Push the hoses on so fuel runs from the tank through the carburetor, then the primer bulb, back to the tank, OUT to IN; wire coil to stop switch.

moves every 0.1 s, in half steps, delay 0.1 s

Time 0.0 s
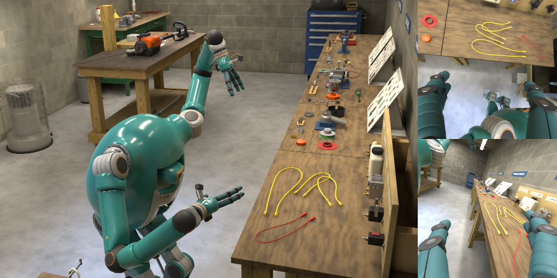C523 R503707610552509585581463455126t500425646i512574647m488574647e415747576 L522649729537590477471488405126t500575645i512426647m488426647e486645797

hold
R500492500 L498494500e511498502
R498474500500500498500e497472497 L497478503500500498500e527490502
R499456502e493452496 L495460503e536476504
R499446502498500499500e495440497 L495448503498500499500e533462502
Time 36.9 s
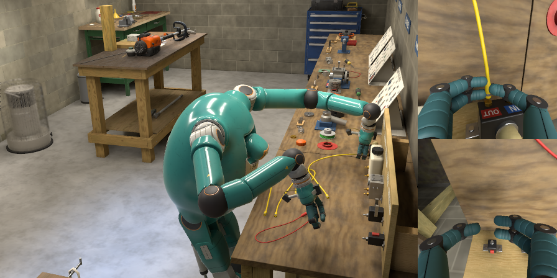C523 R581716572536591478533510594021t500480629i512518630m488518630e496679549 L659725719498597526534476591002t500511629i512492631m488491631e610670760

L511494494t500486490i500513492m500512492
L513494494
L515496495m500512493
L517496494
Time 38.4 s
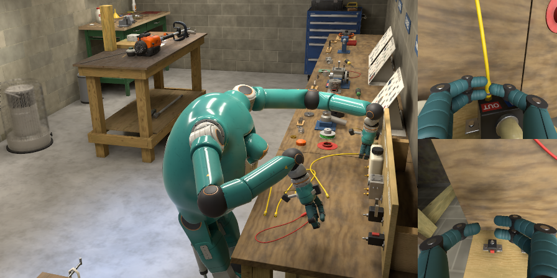C523 R581716572536591478533510594021t500480629i512518630m488518630e496678549 L661724719498596526534476591002t500511630i512492632m488492631e610670757

L499498498
hold
hold
hold
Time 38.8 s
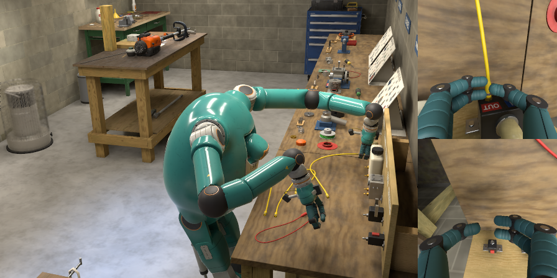C523 R581716572536591478533510594021t500480629i512518630m488518630e496679549 L661724719499597526534476591002t500511630i512492632m488492631e610670758

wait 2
Lt500487491i500511492m500511493
L500498500t500495496i500503496m500502497
Lt500505499i500493498m500493499
Lt500508500i500490499m500490500
Lt500509500i500489500m500490500
Lt500505500i500494500m500495500
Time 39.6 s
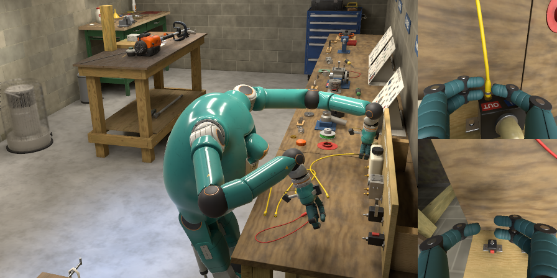C523 R581716572536591478533510594021t500480629i512518630m488518630e496679549 L661724718499597526534476591014t500516629i512485630m488485630e610670758

Li500498500
hold
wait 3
L503500501
hold
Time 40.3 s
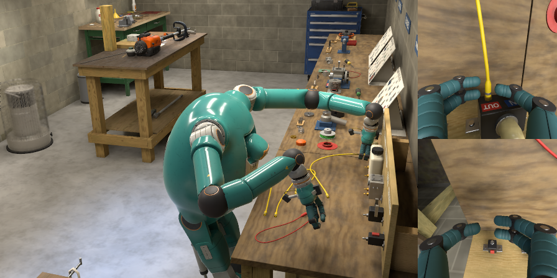C523 R581716572536591478533510594021t500480629i512518630m488518630e496679549 L661724719498597526534476591021t500520629i512481630m488482630e610670758

hold
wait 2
L499488498
L494474496
L475464500496502495500e494468533
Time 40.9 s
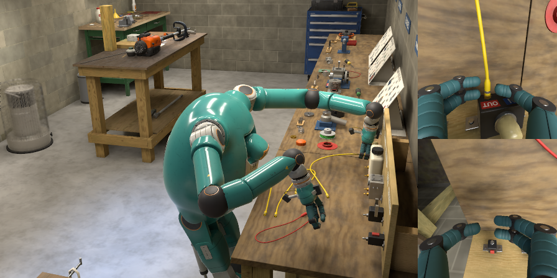C523 R581716572536591478533510594021t500480629i512518630m488518630e496679549 L661723718498597526534476591021t500520629i512481630m488482630e610670757

L456464506493506490500e485464566
L447476513485514480500e471478593
L445492513478524471500
L441494500476532466500
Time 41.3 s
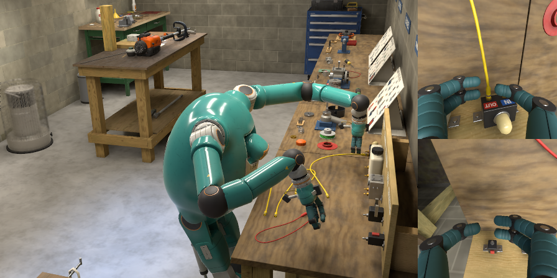C523 R581716572536591478533510594021t500480629i512518630m488518630e496679549 L652717720512598517539479590021t500520629i512481630m488482630e607664770

L432500478476538464500
L429504449478544465500
L434506427484548469500
L441508414490548476500
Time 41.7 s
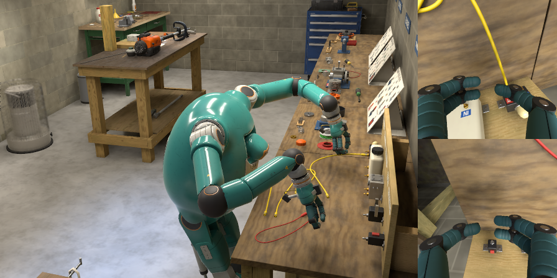C523 R581716572536591478533510594021t500480629i512518630m488518630e496679549 L638717712540592493560480578021t500520629i512481630m488482630e597663789

L445510408497548484500
L449510407506548494500
L449508407513546502500
L451510407518546511500
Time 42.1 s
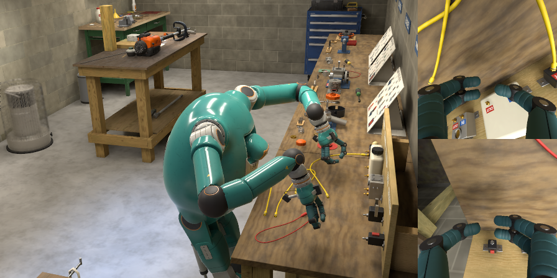C523 R581716572536591478533510594021t500480629i512518630m488518630e496679549 L626718692543588478581473552021t500520629i512481630m488482630e601669782

L451514407525546519500
L455522412529544526500
L460532421531542532500
L469538436529536533500
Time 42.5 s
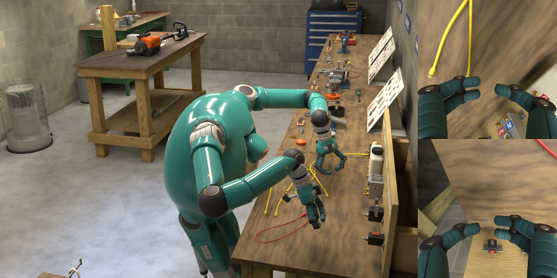C523 R581716572536591478533510594021t500480629i512518630m488518630e496679549 L615723672521597485597481516021t500520629i512481630m488482630e610670759

L478540450527530531500
L485538465518520524500
L489530478507510510500
L493518490
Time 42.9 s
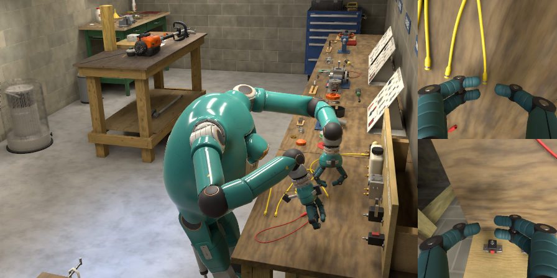C523 R581716572536591478533510594021t500480629i512518630m488518630e496679549 L610731663500600500600500495021t500520629i512481630m488482630e611673738

L497508497
hold
hold
hold
L501508502
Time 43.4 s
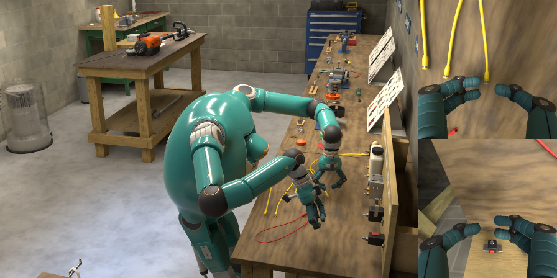C523 R581716572536591478533510594021t500480629i512518630m488518630e496679549 L609733662500600500600500494021t500520629i512481630m488482630e611675737

L499520504
L499532509
L499536509500498500500
L499532504
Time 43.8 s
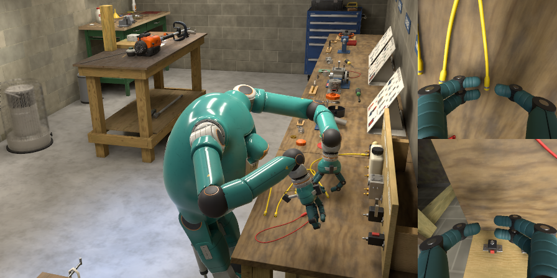C523 R581716572536591478533510594021t500480629i512518630m488518630e496679549 L609738663500600500600500494021t500520629i512481630m488482630e611677738

L501522502
L500516500e500502500
L500514500
hold
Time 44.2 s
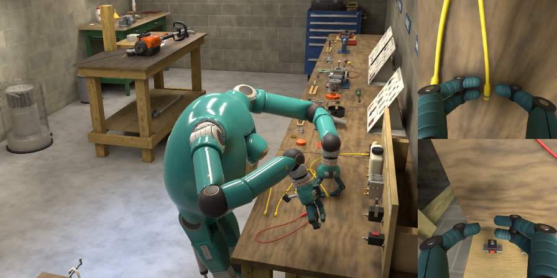C523 R581716572536591478533510594021t500480629i512518630m488518630e496679549 L609742663500600500600500495021t500520629i512482630m488482630e610680738

Li500500501m500500501
Lt500500501
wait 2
L500506500t500495501i500504501m500504501
hold
L500506500t500496500i500505500m500505500
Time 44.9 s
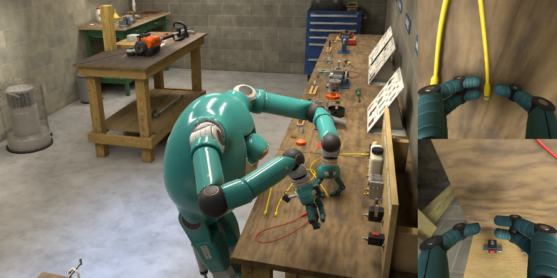C523 R581716572536591478533510594021t500480629i512518630m488518630e496679549 L609742663500600500600500495019t500519629i512482630m488482630e610679738

L500506500t500497500i500505500m500505500
Li500505500m500505500
Lt500497501i500504501m500504501
Lt500497501i500504501m500504501
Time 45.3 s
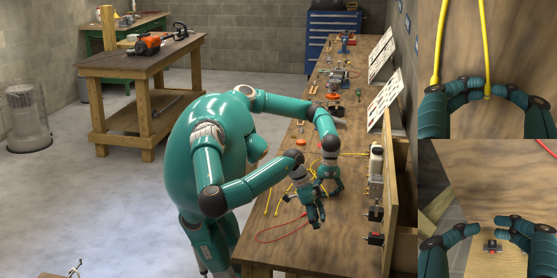C523 R581716572536591478533510594021t500480629i512518630m488518630e496679549 L609742663500600500600500495009t500514629i512488630m488488630e610679738

Lt500502500i500504500m500499500
Li500505500
Lt500499500i500501500m500501500
Lt500493497i500503498m500505498
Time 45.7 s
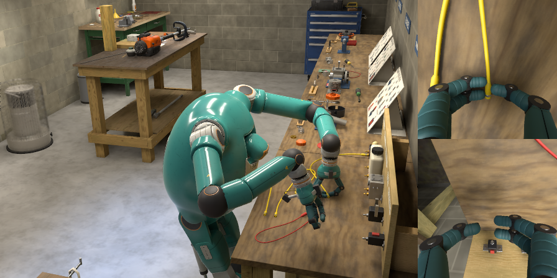C523 R581716572536591478533510594021t500480629i512518630m488518630e496679549 L609742663500600500600500495007t500514629i512492630m488489630e610679738

Lt500488494i500506496m500509496
Lt500486492i500510494m500511494
hold
Lm500511495
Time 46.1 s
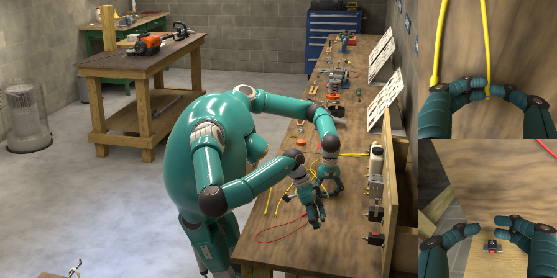C523 R581716572536591478533510594021t500480629i512518630m488518630e496679549 L609743663500600500600500495003t500511628i512492630m488491629e610679738

hold
hold
hold
hold
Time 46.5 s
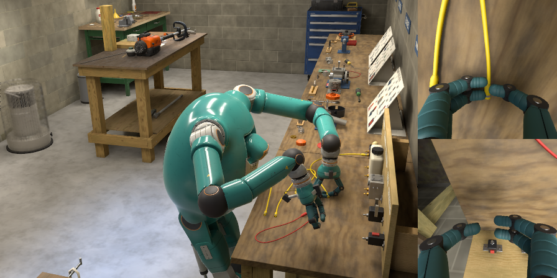C523 R581716572536591478533510594021t500480629i512518630m488518630e496679549 L609743663500600500600500495002t500511628i512492630m488491630e610679738

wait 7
L500496500
L500486500
L500478500
L500472500497498499500
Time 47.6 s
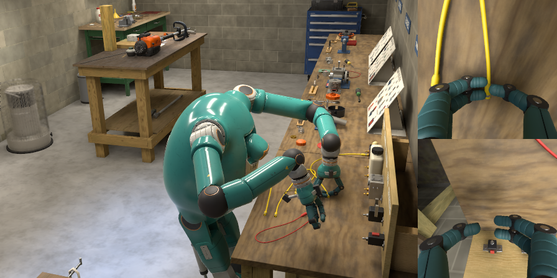C523 R581716572536591478533510594021t500480629i512518630m488518630e496679549 L609741663500600500600500495002t500511628i512492630m488491630e610679738

L501466502492492494500
L502462506486484488500
L507458517479470481500
L515456527474456479500
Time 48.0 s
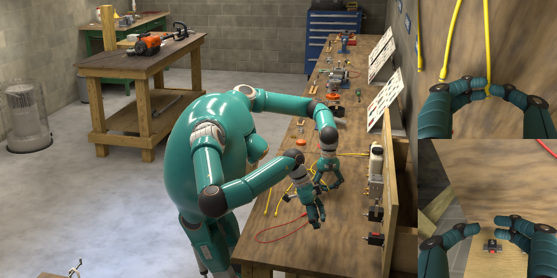C523 R581716572536591478533510594021t500480629i512518630m488518630e496678549 L609734664505600494600495502002t500511628i512492630m488491630e611676742

L526464542472450479500
L536476552474448485500
L544480557479444492500
L547482561484442501500
